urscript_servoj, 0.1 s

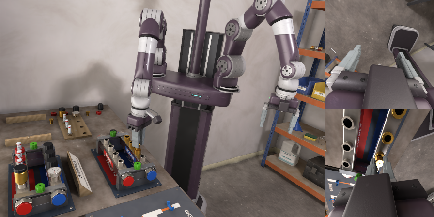R joints -17 35 31 85 0 28 117, 455 -70 115, 0 0 -100, -98 17 0, 19. L joints 52 1 35 113 0 31 -52, 242 417 226, 0 0 -100, 0 -100 0, 94. Torso joints 776. Base. Camera 1235 276 600, -88 -29 -36, -35 93 10
servoj([-0.2900, 0.6165, 0.5461, 1.4829, 0.0021, 0.4953, 2.0340]) # right
rq_move(204) # right
servoj([0.9010, 0.0125, 0.6171, 1.9799, 0.0038, 0.5330, -0.9044]) # left
rq_move(0) # left
set_torso([0.776])
set_base([0.000, 0.000, 0.0000])

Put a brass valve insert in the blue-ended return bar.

servoj([-0.2895, 0.6397, 0.5550, 1.4722, 0.0025, 0.4735, 2.0336]) # right
rq_move(255) # right
servoj([0.9021, 0.0118, 0.6172, 1.9807, 0.0043, 0.5327, -0.9060]) # left
